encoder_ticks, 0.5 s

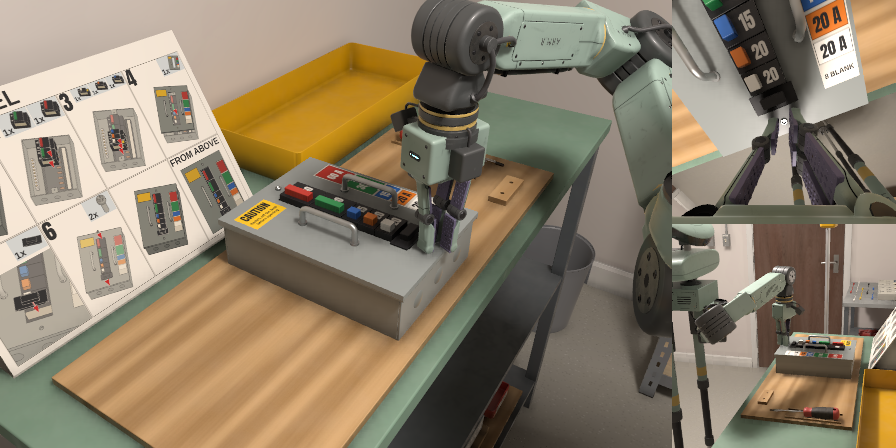R joints 71 106 -57 132 -55 102 97, 513 5 105, 0 0 -100, -45 -89 0, 13. Torso joints 582. Base. Camera 300 608 548, 42 -71 -56, -86 -50 0
2855,3251,1401,3554,1418,3206,3146,13,582,0,0,2048

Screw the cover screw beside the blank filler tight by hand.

2864,3253,1401,3556,1420,3204,2818,8,583,0,0,2048
